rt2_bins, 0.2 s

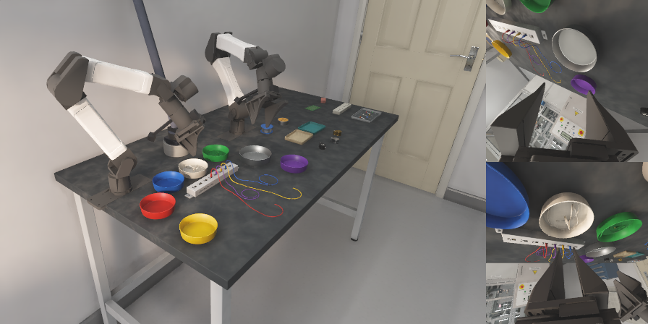R 163 -80 84, 46 36 -81, -62 78 0, 22. L 250 186 129, 49 -45 -75, 24 89 -38, 75. Camera 901 -824 614, -51 71 -48, 80 60 4

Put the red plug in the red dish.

0 137 126 141 129 126 88 181 128 128 128 128 128 128 0
